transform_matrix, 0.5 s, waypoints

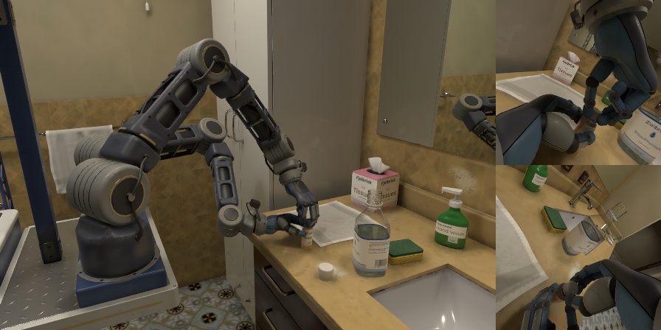R 690 -71 83, 0 0 -100, 18 -98 0, 10, tips 11 29 103, 20 54 105, 5 47 102, -8 37 46. L 691 -65 51, 52 -83 -21, -85 -53 1, 22, tips 13 -22 104, 19 -57 105, 6 -57 105, -9 -36 47. Camera 208 -820 519, 37 88 -29, 92 -39 -3
right matrix: 0.983 0.184 -0.005 0.690 0.184 -0.983 0.000 -0.071 -0.005 -0.001 -1.000 0.083; gripper: 0.010; thumb: 0.011 0.029 0.103; index: 0.020 0.054 0.105; middle: 0.005 0.047 0.102; ring: -0.008 0.037 0.046
left matrix: 0.114 -0.849 0.517 0.691 -0.173 -0.529 -0.831 -0.065 0.978 0.006 -0.207 0.051; gripper: 0.022; thumb: 0.013 -0.022 0.104; index: 0.019 -0.057 0.105; middle: 0.006 -0.057 0.105; ring: -0.009 -0.036 0.047

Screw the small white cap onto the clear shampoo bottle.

right matrix: 1.000 0.013 0.002 0.695 0.013 -1.000 0.002 -0.070 0.002 -0.002 -1.000 0.082; gripper: 0.000; thumb: 0.023 0.047 0.096; index: 0.018 0.039 0.100; middle: 0.005 0.044 0.101
left matrix: 0.117 -0.847 0.519 0.690 -0.176 -0.532 -0.828 -0.065 0.977 0.006 -0.211 0.049; gripper: 0.007; thumb: 0.014 -0.051 0.092; index: 0.018 -0.039 0.099; middle: 0.005 -0.042 0.100; ring: -0.009 -0.035 0.048
